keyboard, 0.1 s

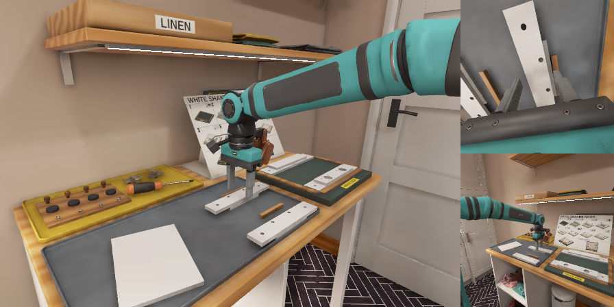R 31 311 670, 0 100 0, -70 0 71, 58. Base. Camera 352, 0 30 95, 100 -1 0

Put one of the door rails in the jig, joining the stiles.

> d1 f1
